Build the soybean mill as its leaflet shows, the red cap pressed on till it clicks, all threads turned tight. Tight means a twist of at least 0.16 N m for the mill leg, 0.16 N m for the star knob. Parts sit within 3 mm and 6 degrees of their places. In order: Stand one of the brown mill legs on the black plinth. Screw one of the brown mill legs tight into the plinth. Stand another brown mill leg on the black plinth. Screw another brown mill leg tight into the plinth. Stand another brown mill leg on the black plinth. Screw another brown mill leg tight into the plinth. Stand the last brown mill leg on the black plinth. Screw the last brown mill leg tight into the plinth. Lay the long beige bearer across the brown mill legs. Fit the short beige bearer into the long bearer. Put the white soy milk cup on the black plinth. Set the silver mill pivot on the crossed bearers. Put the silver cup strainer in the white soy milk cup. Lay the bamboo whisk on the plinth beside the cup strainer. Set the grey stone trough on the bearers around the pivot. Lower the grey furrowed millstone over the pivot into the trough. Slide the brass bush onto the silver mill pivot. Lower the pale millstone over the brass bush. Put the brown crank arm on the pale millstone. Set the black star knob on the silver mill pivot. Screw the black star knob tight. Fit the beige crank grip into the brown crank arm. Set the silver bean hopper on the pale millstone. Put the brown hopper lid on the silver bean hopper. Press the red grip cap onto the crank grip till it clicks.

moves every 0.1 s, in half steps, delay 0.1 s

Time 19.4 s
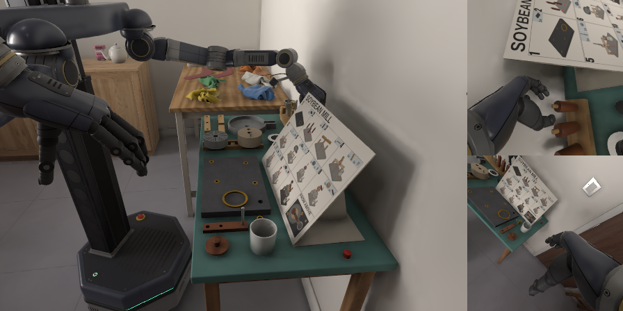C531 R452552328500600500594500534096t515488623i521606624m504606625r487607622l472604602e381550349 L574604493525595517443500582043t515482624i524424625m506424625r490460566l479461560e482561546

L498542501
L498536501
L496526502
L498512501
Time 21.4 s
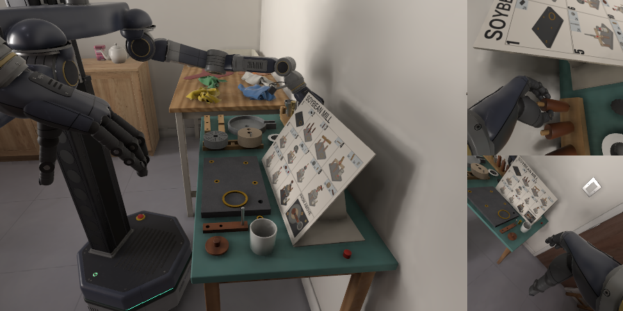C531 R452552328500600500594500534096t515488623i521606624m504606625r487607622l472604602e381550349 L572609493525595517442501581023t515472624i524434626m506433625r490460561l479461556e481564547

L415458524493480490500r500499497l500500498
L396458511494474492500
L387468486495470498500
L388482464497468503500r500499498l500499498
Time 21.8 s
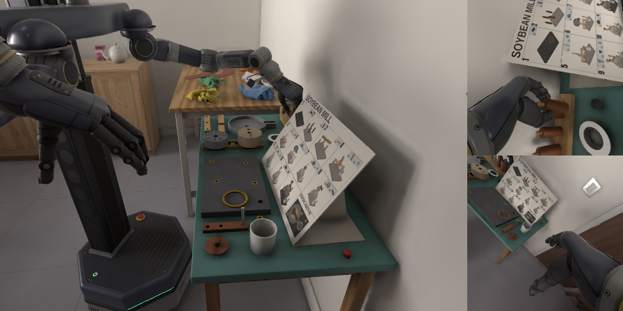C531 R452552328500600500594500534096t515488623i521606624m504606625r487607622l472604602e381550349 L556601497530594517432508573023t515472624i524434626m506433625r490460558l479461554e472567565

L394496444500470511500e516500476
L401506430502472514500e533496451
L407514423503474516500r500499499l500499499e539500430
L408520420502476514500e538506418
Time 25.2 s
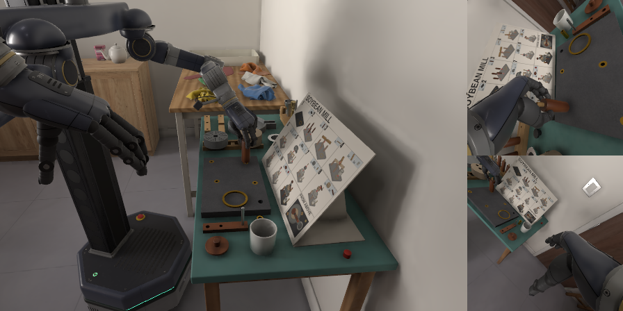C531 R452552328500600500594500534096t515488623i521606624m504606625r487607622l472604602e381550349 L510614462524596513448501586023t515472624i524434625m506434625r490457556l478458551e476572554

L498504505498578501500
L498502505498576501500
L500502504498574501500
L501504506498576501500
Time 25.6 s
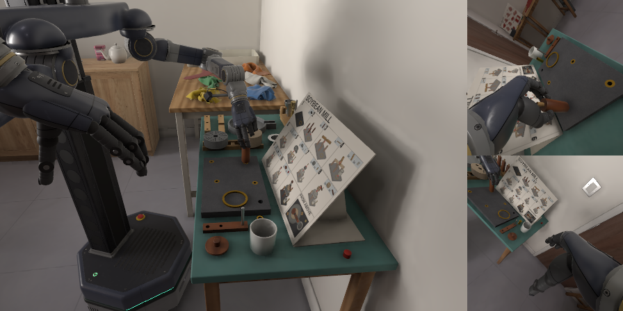C531 R452552328500600500594500534096t515488623i521606624m504606625r487607622l472604602e381550349 L510614462527596499497502600023t515472624i524434625m506434625r490457556l478458551e474565562

L500502504498582501500
L500502504498588501500
L502504504501594502500
L502504504501600502500e542478407
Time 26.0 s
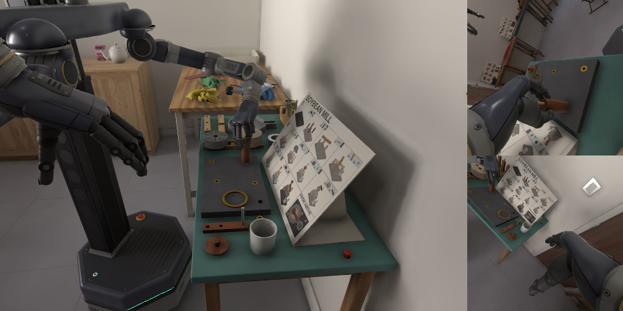C531 R452552328500600500594500534096t515488623i521606624m504606625r487607622l472604602e381550349 L510614462519596482562502579023t516472624i524434625m506434625r490457556l478458551e477568556

L502504504500604500500
L503504501500604500500
L503504501501602502500e521460364
L501502502501590502500
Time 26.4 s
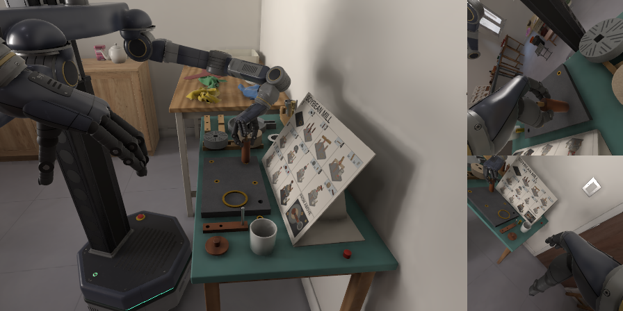C531 R452552328500600500594500534096t515488623i521606624m504606625r487607622l472604602e381550349 L511614462501596474599502513023t516472624i524434625m506434625r490457556l478458551e485562534

L498502501500552500500t501485496i498509498
hold
hold
hold
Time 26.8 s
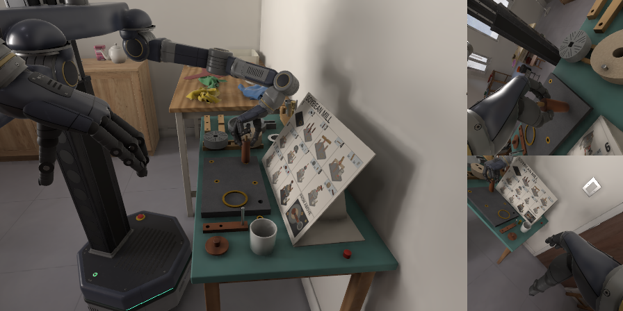C531 R452552328500600500594500534096t515488623i521606624m504606625r487607622l472604602e381550349 L511614462493596474598502481023t516472624i524434625m506434625r490457556l478458551e486557518

L499498503500500500500
hold
hold
hold
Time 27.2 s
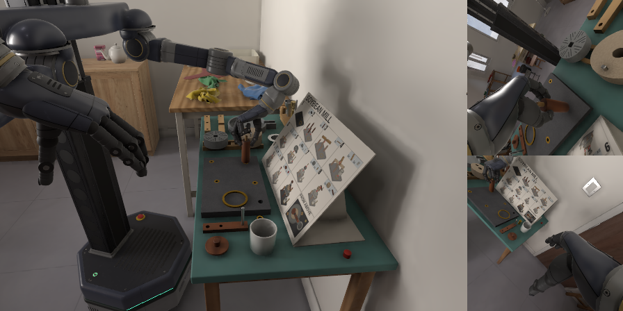C531 R452552328500600500594500534096t515488623i521606624m504606625r487607622l472604602e381550349 L511614462493596474598502481023t516472624i524434625m506434625r490457556l478458551e486557518

L496502502t500488497i499507498m500505498
L496504500500494500500t500496499i500502499m500502499
L496504500502474499500t500501500i500499500m500499500
L494502501503452497500t500502500i500498500m500498500
L494502501505424496500t501503500i500497500m500497500e493524593
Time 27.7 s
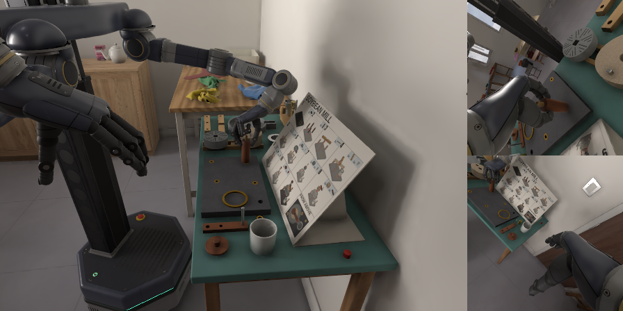C531 R452552328500600500594500534096t515488623i521606624m504606625r487607622l472604602e381550349 L511614462497597475600502495026t515473624i524433625m506433625r490457556l478458551e486558521

L495500502507402495500
L492498501508392494500e475524607
L493496499509390496500i500499500r500501502l500500501e473512593
L495496498506396499500t500501500r500501504l501502503
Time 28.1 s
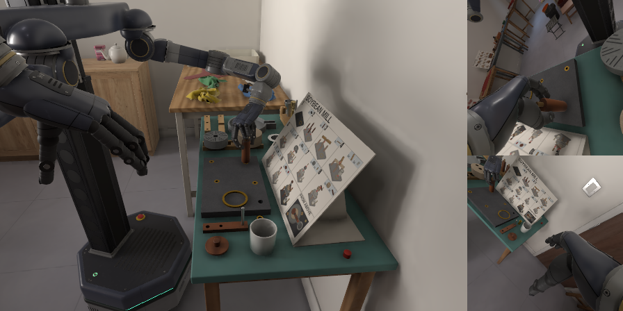C531 R452552328500600500594500534096t515488623i521606624m504606625r487607622l472604602e381550349 L510615462515598485584496555030t516476624i524430625m506431625r490457556l478458551e483564543

L498496496505402502500t499501500m500499500r500502507l501502506e482492554
L498498496505408502500l501501503
L499498498506412504500l500500502e500466520
L497498499504414505500r500500502l500500502e504474505
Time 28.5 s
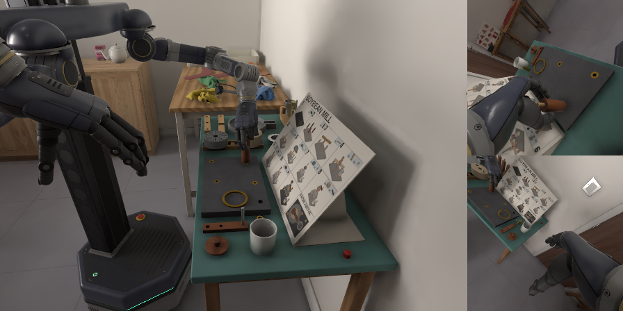C531 R452552328500600500594500534096t515488623i521606624m504606625r487607622l472604602e381550349 L510614462518598506516491598032t515476624i524430625m506430625r490460562l478460556e479562555

L500498500504414505500r500500502
L502498499503414507500
L503500501503408507500r500500502l501500502
L503500501501400508500
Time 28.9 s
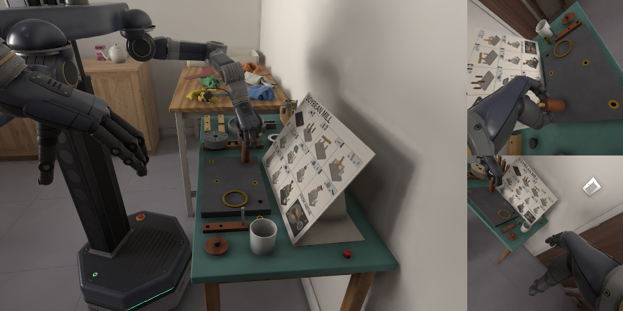C531 R452552328500600500594500534096t515488623i521606624m504606625r487607622l472604602e381550349 L510614462505598518453487587032t515477624i524430625m506429625r490460564l478460558e481557554

L503498501500394509500e518500446
L501498502498392510500r500500501l500501501
L502498504498390510500e514508437
L501500506496390511500
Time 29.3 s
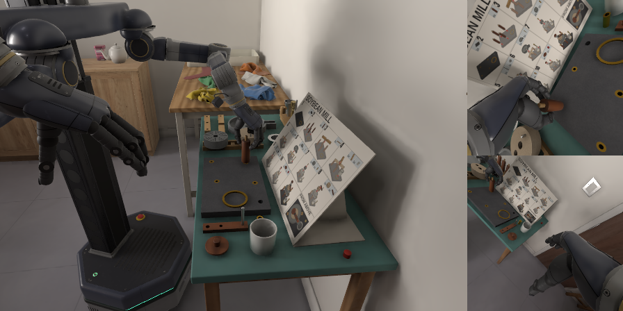C531 R452552328500600500594500534096t515488623i521606624m504606625r487607622l472604602e381550349 L510614462485598512406482527032t515477624i524430625m506429625r490460566l479461560e484557544

L501500506495390509500e506516443
L499502507492390508500
L496500506491390504500e500520454
L494500507492390501500e503498462
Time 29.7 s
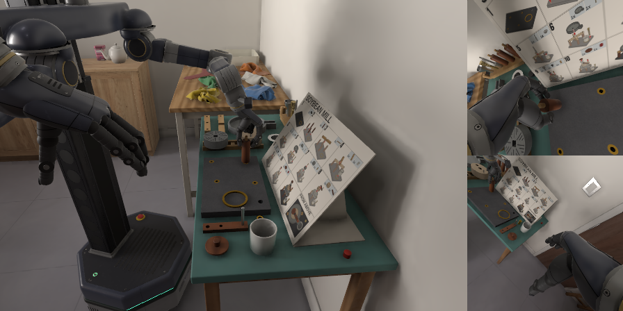C531 R452552328500600500594500534096t515488623i521606624m504606625r487607622l472604602e381550349 L510614462477597493412476458032t515477624i524430625m506429625r490460566l478461560e485561532

L496500506494416501500e505484472
L497498503496460502500
hold
L499500503500500500500
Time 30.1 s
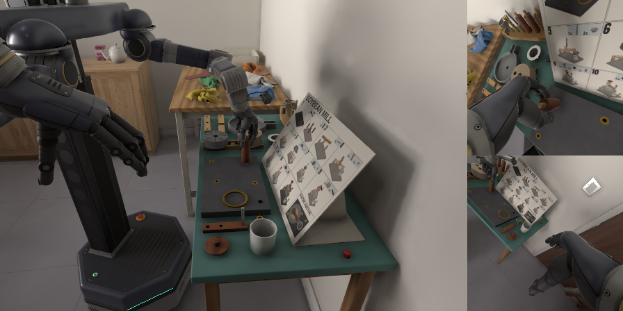C531 R452552328500600500594500534096t515488623i521606624m504606625r487607622l472604602e381550349 L510614462486596476451472417032t515477624i524429625m506429625r490460566l478461560e486560527

hold
L499500503500502500500t500493500m500507500
L498500501500506500500t500497500i499502500m500501500
L498498501500518500500t501485496i499508498m500506498r500500498l501499498
L500498500500536500500t503474490i498515496m499512495r500500497e502488514
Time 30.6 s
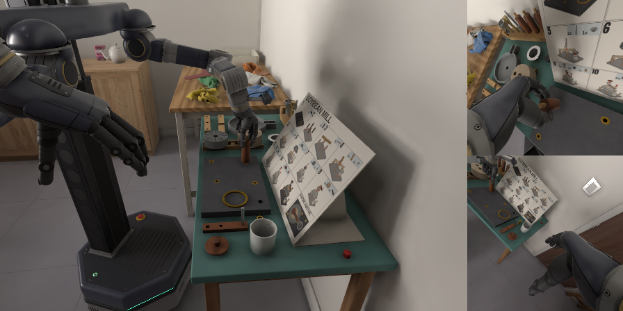C531 R452552328500600500594500534096t515488623i521606624m504606625r487607622l472604602e381550349 L510614462485596477449473418028t515473624i524430625m506431625r490460566l478461560e486560527

L500500500500560500500t503470488i498517495m499515494l501500497
L500498500498586501500t502477492i498513497m499513496r500500497l501500497e501482541
L500498500498602501500m500513495r500500497
L499498498498608501500l501500498e495488553
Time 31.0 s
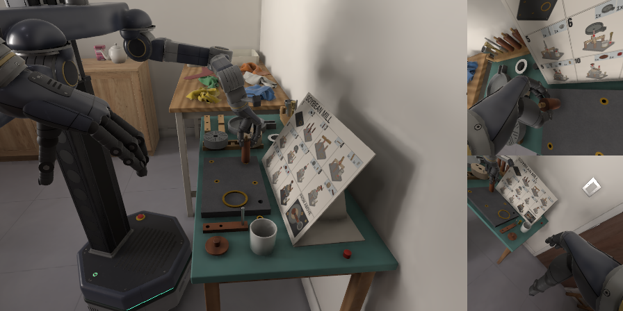C531 R452552328500600500594500534096t515488623i521606624m504606625r487607622l472604602e381550349 L510614462477596486419473448024t516471623i523432625m505431625r490460563l479461557e486557532

L499498498498608501500m500512495r500500497l500500498
L497498499498608501500l500500498e492496541
L497498497498608501500
L497498497498608501500t501477491r500499497l500499498e492502527
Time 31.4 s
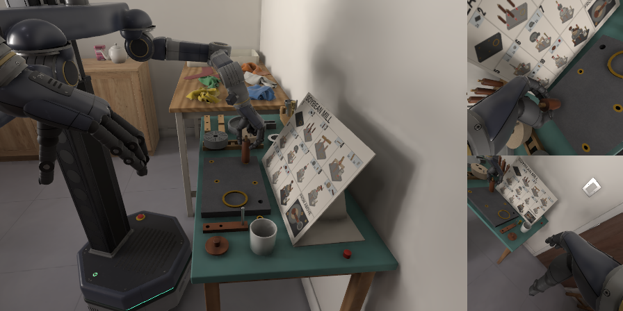C531 R452552328500600500594500534096t515488623i521606624m504606625r487607622l472604602e381550349 L510614462473596507407472524025t516471623i523432625m505431625r490460560l479461554e485555543

L496498500500608500500
L496498500500606500500t501475490i499513496m501513495l500499498
L496498500500604500500t501477492i499512497m501512496r500499499l500499499
L496498500500606500500l500499499e504510479
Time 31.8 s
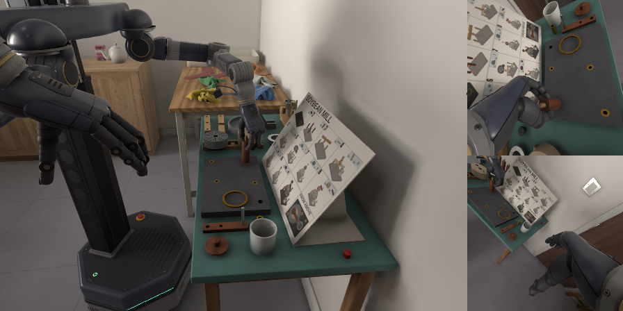C531 R452552328500600500594500534096t515488623i521606624m504606625r487607622l472604602e381550349 L510614462487596525454472584025t515471623i523432625m505432624r490459557l478460552e483557547

L495498502500608500500t502472489i498513496m500513495r500499499
L495498502500608500500r500499499e510502458
L495498502501610502500
L495498504502610499500t502474490i499512496r499499499e512494442
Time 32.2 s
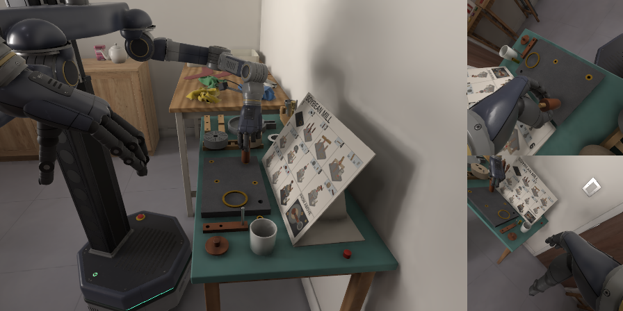C531 R452552328500600500594500534096t515488623i521606624m504606625r487607622l472604602e381550349 L510615462509596526529473592024t515472623i524433625m506432625r490458556l478459551e484559541

L495498504502608499500t503471488i498514496m500514494
L495498504502608499500t503467486i498516495m499516493e509482441
L496498506502610499500t504465484i497516494m499517492r500499500
L498498505502610499500e504480448
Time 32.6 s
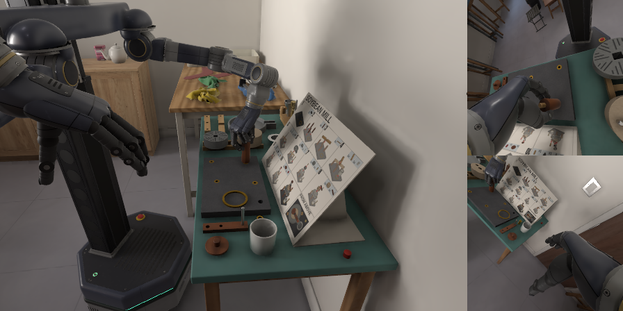C531 R452552328500600500594500534096t515488623i521606624m504606625r487607622l472604602e381550349 L510615462525596511587473541024t515472623i524433625m506432625r489457556l478458551e486557530

L498498505502608499500
L498498505501608497500e502478464
L497498503501588497500
L499498503502546499500
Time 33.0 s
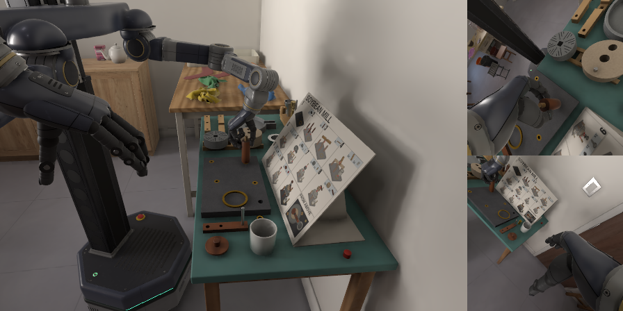C531 R452552328500600500594500534096t515488623i521606624m504606625r487607622l472604602e381550349 L510615462525596489589473464024t516471623i523433625m505432624r490457556l478458551e487553521

hold
L496498502501502497500t501466485m500517493
hold
hold
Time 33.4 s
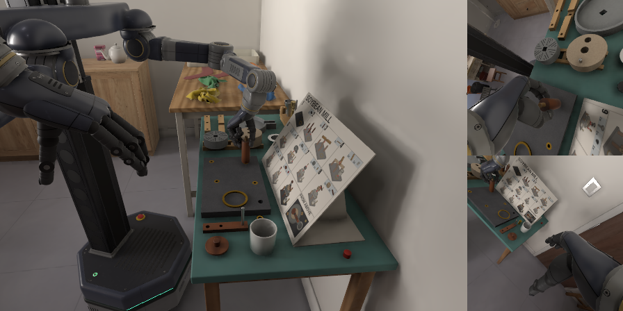C531 R452552328500600500594500534096t515488623i521606624m504606625r487607622l472604602e381550349 L510615462522596485580473446024t516471623i523432625m505432624r490457556l478458551e487552520

L498498501500500500500
hold
hold
hold
